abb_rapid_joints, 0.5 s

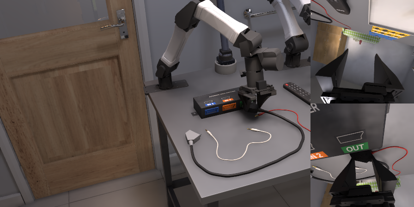R joints 40 29 87 50 100 34, 386 -34 32, 29 2 -96, -8 100 0, 46. L joints -8 -43 155 3 76 -1, 351 298 120, 90 -13 -41, 10 99 -8, 75. Camera 1347 -478 707, -85 8 -52, 16 98 -11
T_ROB_R: MoveAbsJ [39.8,29.5,86.9,49.5,99.6,33.8], vmax, fine, tool0;
T_ROB_R: g_MoveTo 45.9;
T_ROB_L: MoveAbsJ [-7.6,-42.7,155.1,2.7,75.8,-1.4], vmax, fine, tool0;
T_ROB_L: g_MoveTo 75.0;

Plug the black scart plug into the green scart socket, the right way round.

T_ROB_R: MoveAbsJ [40.1,28.6,88.0,49.1,99.8,33.7], vmax, fine, tool0;
T_ROB_R: g_MoveTo 35.9;
